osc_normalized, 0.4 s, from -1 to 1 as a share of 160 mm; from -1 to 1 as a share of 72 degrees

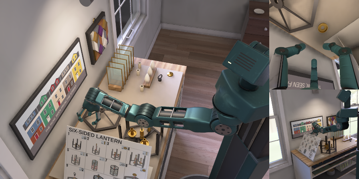R 584 -430 984, 32 1 -95, 37 92 13, 56, tips 0 -36 152, 32 18 153, -32 18 152. Base. Camera 596 509 2116, -20 -67 -71, -95 31 -3

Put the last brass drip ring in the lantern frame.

[-0.018, 0.088, -0.095, -0.025, 0.076, 0.217, 0.24, 0.000, 0.000, 0.000, 0.000, 0.000, 0.000, 0.000, 0.000, 0.000, 0.000, 0.000, 0.000]
